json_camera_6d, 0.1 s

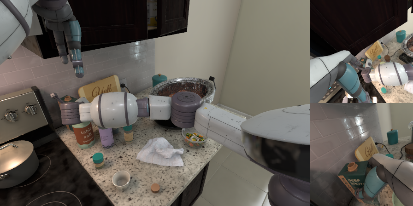R -432 40 899, -69 32 64, 48 -46 75, 53, tips 21 21 153, 30 94 155, 6 95 155. L -228 -111 483, 0 86 51, 52 44 -73, 119, tips 21 14 152, 30 -130 154, 6 -130 154. Camera 620, 0 -86 -51
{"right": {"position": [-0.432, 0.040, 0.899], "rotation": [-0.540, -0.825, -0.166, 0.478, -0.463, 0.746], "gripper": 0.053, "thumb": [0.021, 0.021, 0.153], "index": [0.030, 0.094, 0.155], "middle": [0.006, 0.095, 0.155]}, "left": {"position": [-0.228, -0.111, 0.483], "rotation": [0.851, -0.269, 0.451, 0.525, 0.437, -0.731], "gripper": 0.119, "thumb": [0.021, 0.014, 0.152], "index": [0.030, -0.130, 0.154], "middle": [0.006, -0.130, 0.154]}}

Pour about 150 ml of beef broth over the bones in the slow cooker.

{"right": {"position": [-0.432, 0.040, 0.899], "rotation": [-0.540, -0.825, -0.166, 0.478, -0.463, 0.747], "gripper": 0.037, "thumb": [0.023, 0.047, 0.148], "index": [0.030, 0.078, 0.152], "middle": [0.006, 0.085, 0.152]}, "left": {"position": [-0.228, -0.111, 0.483], "rotation": [0.851, -0.269, 0.451, 0.525, 0.437, -0.730], "gripper": 0.119, "thumb": [0.021, 0.014, 0.152], "index": [0.030, -0.130, 0.154], "middle": [0.006, -0.130, 0.154]}}
